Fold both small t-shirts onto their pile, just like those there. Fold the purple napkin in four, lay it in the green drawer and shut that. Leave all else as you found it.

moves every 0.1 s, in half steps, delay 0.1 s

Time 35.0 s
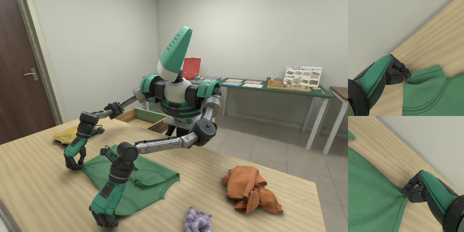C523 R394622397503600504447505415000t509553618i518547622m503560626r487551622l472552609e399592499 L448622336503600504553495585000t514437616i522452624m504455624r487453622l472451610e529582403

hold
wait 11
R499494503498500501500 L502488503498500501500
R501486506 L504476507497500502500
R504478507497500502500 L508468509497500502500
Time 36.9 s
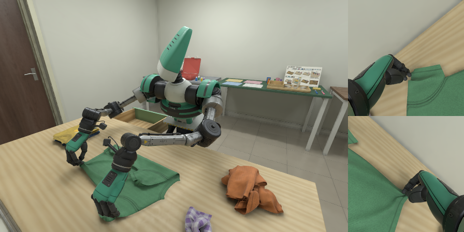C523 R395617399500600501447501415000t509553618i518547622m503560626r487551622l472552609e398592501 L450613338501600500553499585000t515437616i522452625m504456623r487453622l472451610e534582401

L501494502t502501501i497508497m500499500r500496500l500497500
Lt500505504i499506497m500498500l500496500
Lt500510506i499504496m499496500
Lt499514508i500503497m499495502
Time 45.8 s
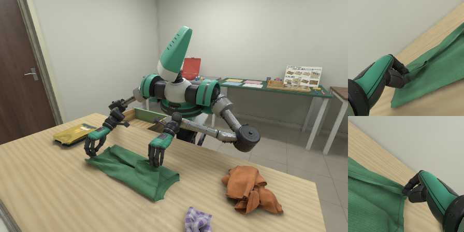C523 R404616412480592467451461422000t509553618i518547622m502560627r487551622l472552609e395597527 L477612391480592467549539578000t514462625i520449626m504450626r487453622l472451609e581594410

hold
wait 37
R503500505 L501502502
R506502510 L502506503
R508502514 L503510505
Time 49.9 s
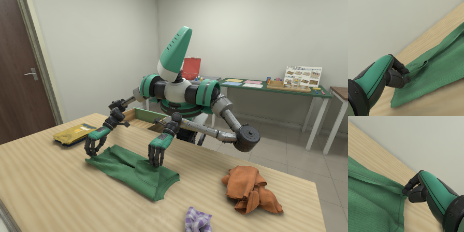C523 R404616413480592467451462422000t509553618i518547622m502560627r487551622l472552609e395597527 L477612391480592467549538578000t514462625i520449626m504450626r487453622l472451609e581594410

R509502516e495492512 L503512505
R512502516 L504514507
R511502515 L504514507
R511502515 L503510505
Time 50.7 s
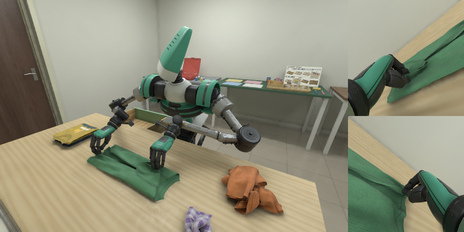C523 R408617418479592467451461422000t509553618i518547622m502560627r487551622l472552609e394596531 L478616393480592467549538578000t514462625i520449626m504450626r487453622l472451609e583595411

hold
Rt509517491i502491496m502487494l500501500 Lt502486495i500508497m500505497r500499500l500499500
Rt508504498i502498499m502491496r500503500l500504500 Lt501492497i500502498m500500498r500495500l499495500
Rt506488505i501508503m501496498r500506500l500506500 Lt501500499i500496499m500494499r500489501l500491500
Rt504482506i500512504m500498499r500507500l500506500 Lt501503500i500494499m500493499r500490500l500490500
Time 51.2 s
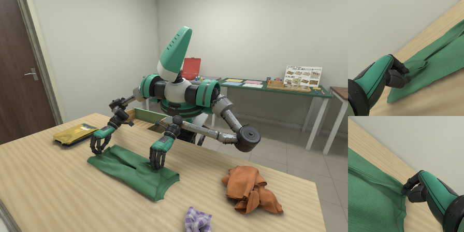C523 R408617418479592468451461422000t511553619i521547622m504559626r487553622l472555609e394596531 L478616393480592467549538578000t515461624i521447626m504448626r487450622l472448609e583595411

Rt505481506m500499499l500504500 Li500494500m500494500l501494500
Rt505484505 Li500496500l500497500
Rt502491501i500506500m500504500r500504500l501505500 Lt500505500i500495500m500495500r500495500l500495500
Rt500496500 Li500497500
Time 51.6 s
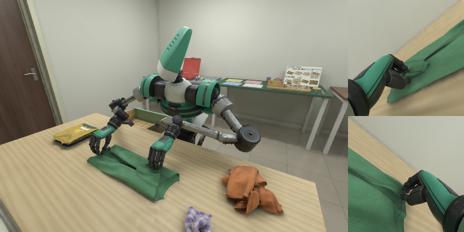C523 R408617418479592467451461422009t515534625i521558626m504558625r487559622l472560609e394596531 L478616393480592467549538578008t515465624i521441625m504441625r487442622l472440609e583595411

Rt500498500l500503500
hold
Rt500496500i500504500m500504500r500504500l500504500 Lt500504500i500496500m500496500r500496500l500496500
hold
hold
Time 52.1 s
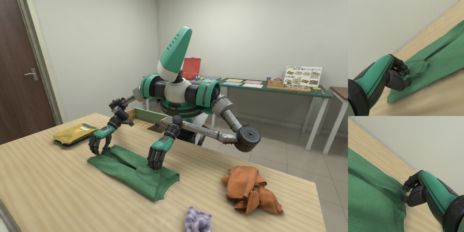C523 R408617418479592467451461422017t515531625i521562625m504562625r487563622l472565609e394596531 L478616393480592467549538578017t515469624i521438625m504437625r487437622l472435609e583595411

Rt500499500
Rt500496500i500505500m500504500r500505500l500504500 Lt500504500i500496500m500496500r500496500l500496500
Ri500504500
hold
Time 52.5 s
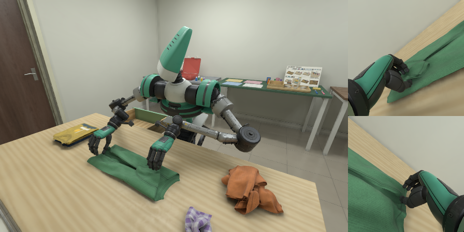C523 R408617418479592467451461422026t515526624i521568625m504567625r487568622l473570609e394596531 L478616393480592467549538578027t515474624i521433625m504432625r487432622l472430609e583595411

hold
R501494502 L502494503
R503484505503500496500 L504484507503500498500
R505472509506500494500 L507474508507500496500
R506466510510500494500 L503468505509500495500
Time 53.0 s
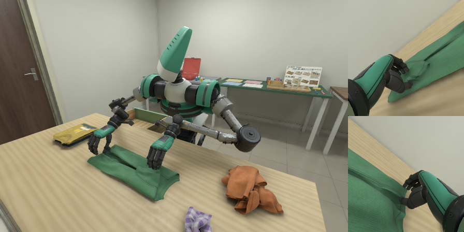C523 R408616419480593468451462422030t515524624i521569625m504569625r487570622l473572609e394595531 L478615393481593468549537579030t515476624i521431625m504430625r487430622l472429609e583595411

R506464510514500492500 L499464503514500492500
R502464512516500488500 L496464500518500487500
R500462516520500487500 L493464499520500487500e461484476
R496462518522500486500 L490464499520500487500
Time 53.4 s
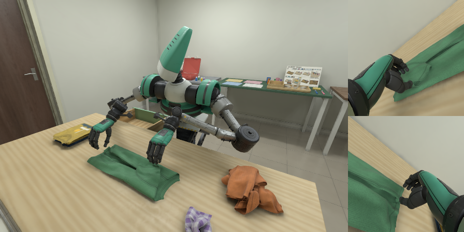C523 R409609422486596477449473418030t515524624i521569625m504569625r487570622l473572609e393593528 L479608394486597478551526582030t515476624i521431625m504430625r487430622l472429609e578593408

R495462519521500488500 L488464500520500487500
R493466520519500489500 L486468499519500489500
R493470520516500488500 L486472499517500490500
R492476518515500489500 L486476499513500490500
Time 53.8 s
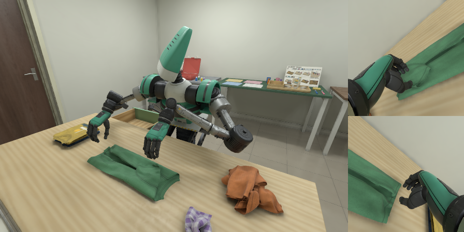C523 R408601426495600492447491416030t515524624i521569625m504569625r487570622l473572609e391589523 L476601395495600493553509585030t515476624i521431625m504430625r487430622l472429609e568590404

R496482514510500494500 L488484500509500492500
hold
hold
R500500500
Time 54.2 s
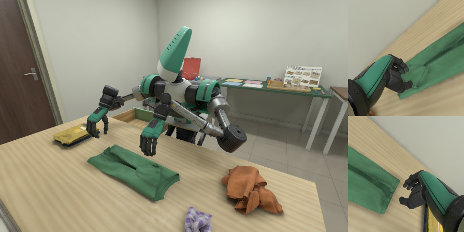C523 R408598429500600500447500415030t515524624i521569625m504569625r487570622l473572609e390587522 L474598395501600500553499585030t515476624i521431625m504430625r487430622l472429609e562588402

hold
R499500503500496500500 L493500499500504500500
R502500503500490500500 L480500497500510500500
R504500507500486500500i500501500m500501500l500501500 L469498497500514500500t500501500i500499500l500499500
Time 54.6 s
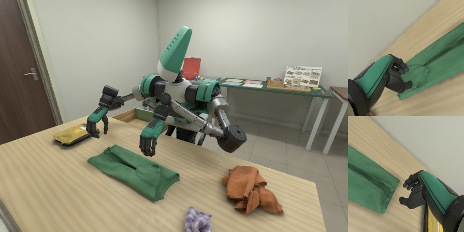C523 R408598430500600500449500414030t515524624i521569625m504569625r487570622l473572609e390587522 L473598395501600500555499584030t515476624i521431625m504430625r487430622l472429609e562589402

R505500509500482500500 L461500496500518500500
R505502509500478500500t500499500l500501500 L459500496499520503500m500499500r500499500l500499500
R505502509500478500500 L455500498499522503500
R507502508499476498500t500499500i500501500m500501500r500501500l500501500e496490525 L453502499500524500500t500501500i500499500m500499500r500499500l500499500
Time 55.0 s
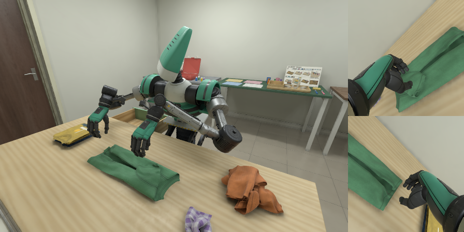C523 R409598431499600500462500408031t515524624i521570625m504570625r487570622l472572609e390586526 L465598394500600500566500575031t515476624i521430625m504430625r487429622l472428609e557588401

R507504508499474498500 L449502499500526500500
R506506510500472500500t500499500i500501500m500501500l500501500 L446502498499526503500t500502500i500499500m500499500r500499500l500498500
R506506510500472500500 L445504501499528503500
R506506510500470500500t500499500i500501500m500501500r501501500l500501500 L446504503500528500500i500499500m500499500r500499500
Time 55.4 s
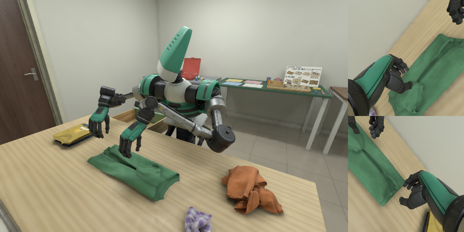C523 R410599433500600500481500402033t515523624i521571625m504571625r487571622l472573609e389585531 L453599393500600500579500561034t515478624i521429625m504429625r487428622l472426609e549588401

R505506509500470500500t500499500 L445504504500530500500e466490501
R505508509500470500500t500498500i500501500m500501500r500502500l500501500 L444506506499530503500t500501500i500499500m500499500r500499500l500499500
R505510509500468500500r500501500l500501500 L445506508499530503500
R505510509499468498500i500501500m500501500r500501500l500501500 L444506511501532502500t500501500i500499500m500499500r500499500
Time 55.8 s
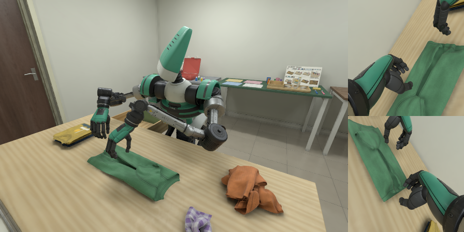C523 R411601435499600500504500400036t515522624i521572625m504572626r488573622l472574609e390584535 L441600394501600500591499542036t515479624i521428625m504428625r487427622l472425609e541587402

R504510507499468498500l500501500 L446508514501532502500
R504510507500468500500t500499500i500501500m500501500r500501500l500501500 L448510518498532501500
R504512507500468500500 L449510519498530501500
R503512505496470497500 L451510518499530498500t500501500i500499500m500499500r500499500l500499500
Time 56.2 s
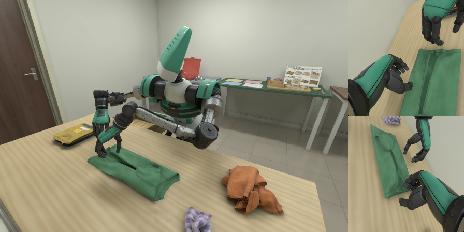C523 R412604437500600500528500404037t515521624i521573625m503573626r488574622l472575609e390584537 L429602398501600500598499518037t515479624i521427625m504427625r487427622l472425609e532586404

R505512504495472496500 L451514518501530497500
R506514503495472496500 L452516520499528498500
R508516502496472497500 L454518521499528498500
R509518500496474497500i500501500m501501500l500501500 L456518520500528500500
